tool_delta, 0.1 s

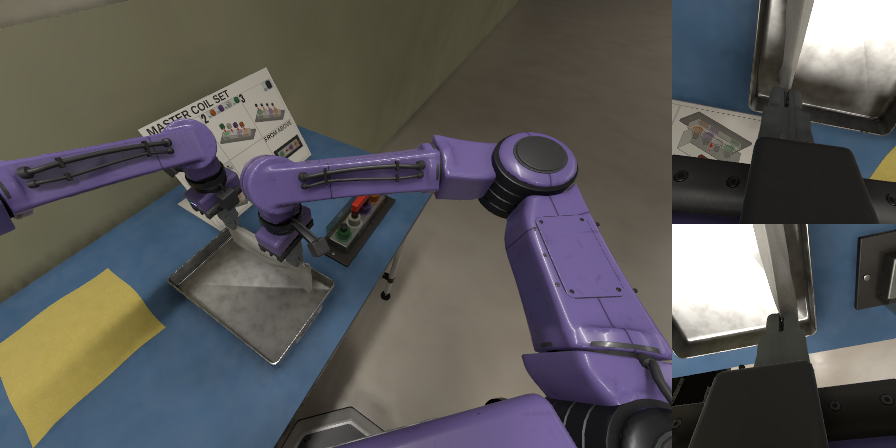R -85 471 306, 3 100 5, 54 -6 84, 2. L -235 473 403, 3 100 5, -54 5 -84, 2. Base. Head -12 50. Camera 602, 0 77 64, 100 0 0

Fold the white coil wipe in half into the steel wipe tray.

R500481513491500500501 L500518513509500500500 B500500500
